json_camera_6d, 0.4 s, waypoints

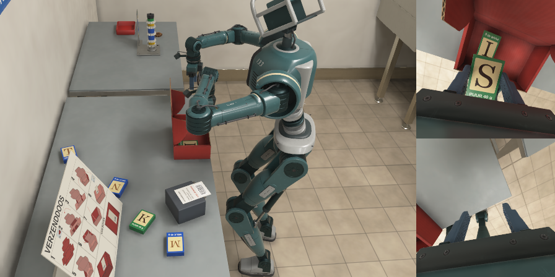R -74 -273 2098, -3 78 62, 15 -61 78, 65. L -34 -81 1785, -19 80 57, -22 -60 77, 57. Base. Camera 1985, 4 -79 -61
{"right": {"position": [-0.074, -0.273, 2.098], "rotation": [-0.988, -0.116, 0.106, 0.155, -0.611, 0.777], "gripper": 0.065}, "left": {"position": [-0.034, -0.081, 1.785], "rotation": [-0.958, -0.020, -0.285, -0.216, -0.603, 0.768], "gripper": 0.057}, "base": [0.000, 0.000, 0.000]}

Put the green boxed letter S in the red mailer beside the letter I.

{"right": {"position": [-0.074, -0.273, 2.099], "rotation": [-0.988, -0.115, 0.106, 0.155, -0.610, 0.777], "gripper": 0.065}, "left": {"position": [-0.074, -0.092, 1.882], "rotation": [-0.949, -0.191, -0.249, -0.083, -0.613, 0.786], "gripper": 0.055}, "base": [0.000, 0.000, 0.000]}
